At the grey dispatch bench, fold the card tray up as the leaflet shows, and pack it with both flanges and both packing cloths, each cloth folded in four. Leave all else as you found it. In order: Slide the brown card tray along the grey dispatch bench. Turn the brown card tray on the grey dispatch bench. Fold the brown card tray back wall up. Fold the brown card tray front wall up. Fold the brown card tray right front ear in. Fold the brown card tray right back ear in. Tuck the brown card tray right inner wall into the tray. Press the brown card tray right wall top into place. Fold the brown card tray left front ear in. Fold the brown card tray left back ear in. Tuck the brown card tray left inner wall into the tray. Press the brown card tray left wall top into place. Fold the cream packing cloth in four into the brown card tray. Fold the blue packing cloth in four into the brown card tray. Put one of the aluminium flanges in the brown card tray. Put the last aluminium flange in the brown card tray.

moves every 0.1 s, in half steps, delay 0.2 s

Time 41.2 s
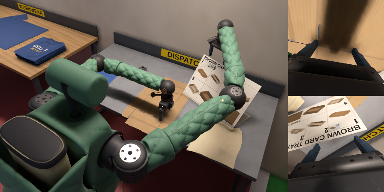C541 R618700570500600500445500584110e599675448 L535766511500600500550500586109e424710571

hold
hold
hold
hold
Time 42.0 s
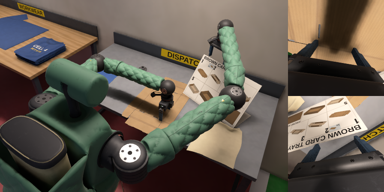C541 R618700570500600500445500584110e599675448 L535766511500600500550500586109e424710571

hold
hold
hold
hold
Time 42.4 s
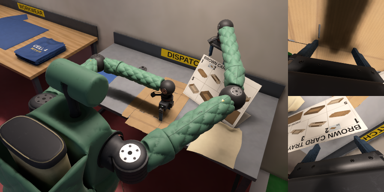C541 R618700570500600500445500584110e599675448 L535766511500600500550500586109e424710571

hold
hold
hold
hold
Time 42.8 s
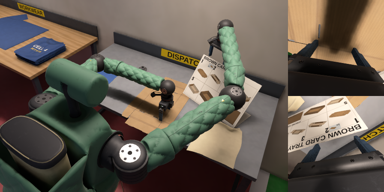C541 R618700570500600500445500584110e599675448 L535766511500600500550500586109e424710571

hold
hold
hold
hold
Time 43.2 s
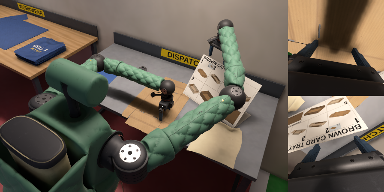C541 R618700570500600500445500584110e599675448 L535766511500600500550500586109e424710571

hold
hold
hold
hold
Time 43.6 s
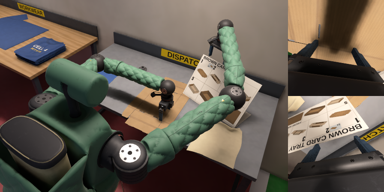C541 R618700570500600500445500584110e599675448 L535766511500600500550500586109e424710571

hold
hold
hold
hold
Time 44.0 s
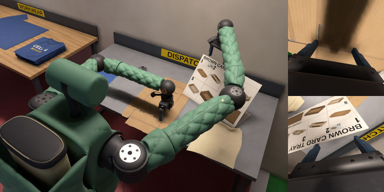C541 R618700570501600500445500584110e599675448 L535766511500600500550500587109e424710571

hold
hold
hold
hold
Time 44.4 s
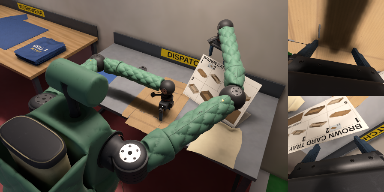C541 R618700570501600500445500584110e599675448 L535766511500600500550500586109e424710571

hold
hold
L495534496
hold
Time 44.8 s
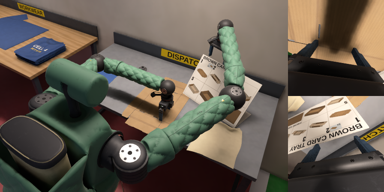C541 R618700570500600500445500584110e599675448 L535766511500600500550500587109e424709571

hold
hold
hold
hold
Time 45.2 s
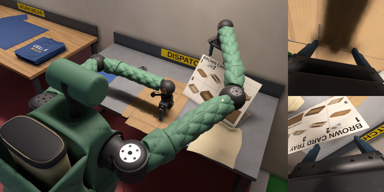C541 R618700570500600500445500584110e599675448 L535766511500600500550500587109e424710571

hold
hold
hold
hold
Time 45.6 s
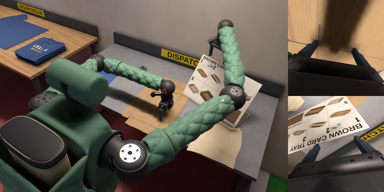C541 R618700570500600500445500584110e599675448 L535766511500600500550500586109e424710571

hold
hold
hold
hold
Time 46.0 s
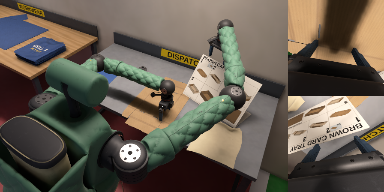C541 R618700570500600500445500584110e599675448 L535766511500600500550500587109e424710571

hold
hold
hold
hold
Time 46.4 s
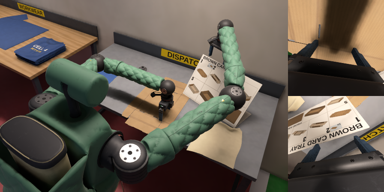C541 R618700570500600500445500584110e599675448 L535766511500600500550500586109e424710571

hold
hold
hold
hold
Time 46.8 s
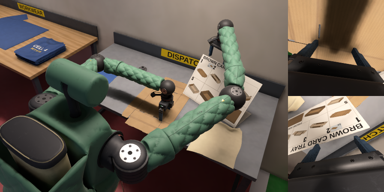C541 R618700570500600500445500584110e599675448 L535766511500600500550500586109e424710571

hold
hold
hold
hold
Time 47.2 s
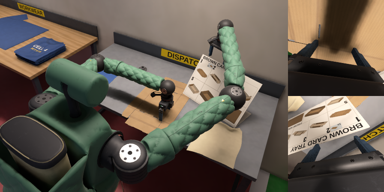C541 R618700570500600500445500584110e599675448 L535766511500600500550500586109e424710571

hold
hold
hold
hold
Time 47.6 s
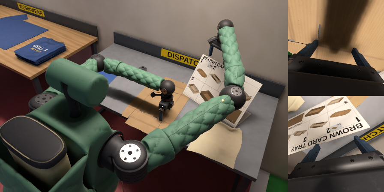C541 R618700570501600500445500584110e599675448 L535766511500600500550500586109e424710571

hold
hold
hold
hold
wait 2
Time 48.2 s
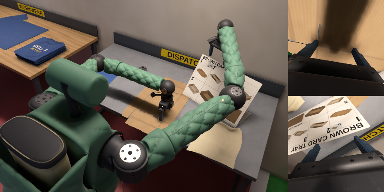C541 R618700570500600500445500584110e599675448 L535766511500600500550500586109e424710571

hold
hold
hold
hold
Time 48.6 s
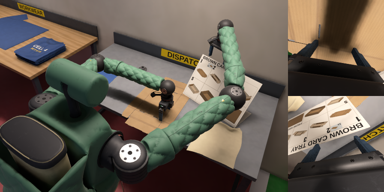C541 R618700570500600500445500584110e599675448 L535766511500600500550500586109e424710571

hold
hold
hold
hold
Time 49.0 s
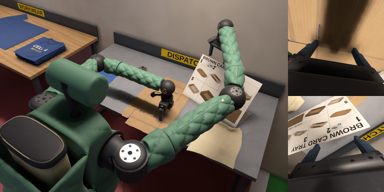C541 R618700570501600500445500584110e599675448 L535766511500600500550500586109e424710571

hold
hold
hold
hold
